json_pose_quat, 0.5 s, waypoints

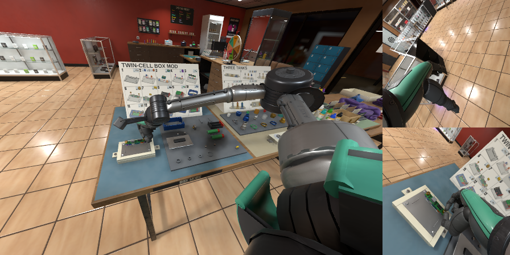R 535 -195 36, 5 1 -100, 100 -4 5, 0, tips 16 36 107, 19 55 108, 7 44 72, -10 41 65, -21 40 58. L 477 359 298, 0 0 -100, -85 -53 0, 96, tips 15 12 123, 21 -106 124, 4 -106 125, -13 -107 122, -28 -104 102. Base. Head -40 30. Camera 130 -59 400, 59 -56 -59, -64 -76 9
{"right": {"position": [0.535, -0.195, 0.036], "rotation": [0.017, 0.721, 0.692, 0.022], "gripper": 0.000, "thumb": [0.016, 0.036, 0.107], "index": [0.019, 0.055, 0.108], "middle": [0.007, 0.044, 0.072], "ring": [-0.010, 0.041, 0.065], "little": [-0.021, 0.040, 0.058]}, "left": {"position": [0.477, 0.359, 0.298], "rotation": [0.000, -0.875, 0.484, -0.001], "gripper": 0.096, "thumb": [0.015, 0.012, 0.123], "index": [0.021, -0.106, 0.124], "middle": [0.004, -0.106, 0.125], "ring": [-0.013, -0.107, 0.122], "little": [-0.028, -0.104, 0.102]}, "base": [0.000, 0.000, 0.000], "head": [-0.704, 0.522]}

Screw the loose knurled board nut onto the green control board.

{"right": {"gripper": 0.004, "thumb": [0.016, 0.034, 0.106], "index": [0.021, 0.060, 0.108]}, "left": {"position": [0.477, 0.360, 0.297]}}
